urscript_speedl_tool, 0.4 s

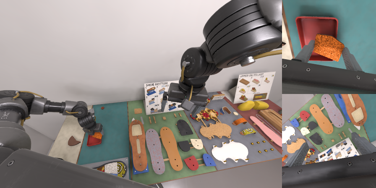R 150 317 221, 0 100 0, -98 0 22, 110. L -334 723 297, 0 100 0, 100 0 2, 71. Base. Camera 1578, 0 71 71, 100 0 0

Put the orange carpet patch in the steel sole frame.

speedl(in_tool([0.000, 0.000, 0.000, 0.00, 0.00, 0.00]), a=5) # right
rq_move(0) # right
speedl(in_tool([-0.244, 0.043, 0.000, 0.00, 0.00, 1.39]), a=5) # left
rq_move(114) # left
set_base([0.000, 0.000, 0.000])
